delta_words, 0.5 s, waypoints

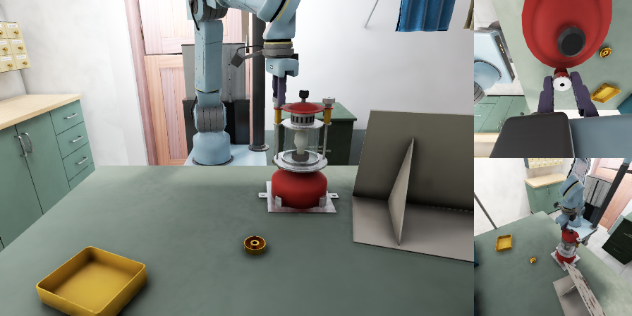R 90 145 713, 1 100 -1, 18 -1 -98, 25. Base. Camera 405, -1 39 92, 100 3 0

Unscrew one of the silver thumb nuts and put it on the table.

R left 9 near 5 ccw 51 close 8 B500500500
